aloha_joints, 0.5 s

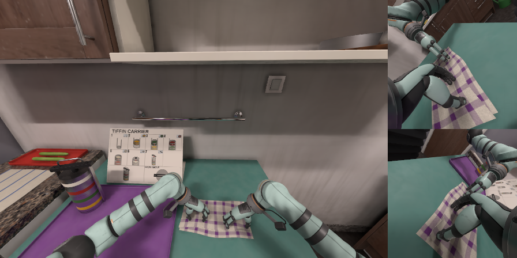R joints 39 40 -26 97 108 -97 -22, 468 -149 18, 0 0 -100, 0 100 0, 62, tips 12 2 105, 18 76 105, 4 77 105. L joints 54 26 -41 85 97 -86 -15, 492 8 16, 0 0 -100, -1 100 0, 44, tips 14 -11 105, 18 -67 105, 4 -68 106. Torso joints 222. Base. Camera 171 3 577, 90 4 -43, 4 -100 -1
[0.937, 0.448, -0.716, 1.485, 1.696, -1.506, -0.270, 0.54, 0.014, -0.011, 0.105, 0.018, -0.067, 0.105, 0.004, -0.068, 0.106, 0.682, 0.691, -0.460, 1.691, 1.884, -1.697, -0.385, 0.77, 0.012, 0.002, 0.105, 0.018, 0.076, 0.105, 0.004, 0.077, 0.105, 0.222, 0.000, 0.000, 0.000]

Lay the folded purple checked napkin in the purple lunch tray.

[1.144, 0.312, -0.698, 1.148, 1.758, -1.527, -0.367, 0.54, 0.013, -0.011, 0.105, 0.018, -0.068, 0.105, 0.004, -0.068, 0.105, 0.749, 0.647, -0.532, 1.821, 1.829, -1.697, -0.164, 0.73, 0.012, 0.002, 0.104, 0.018, 0.073, 0.105, 0.003, 0.074, 0.105, 0.223, 0.000, 0.000, 0.000]
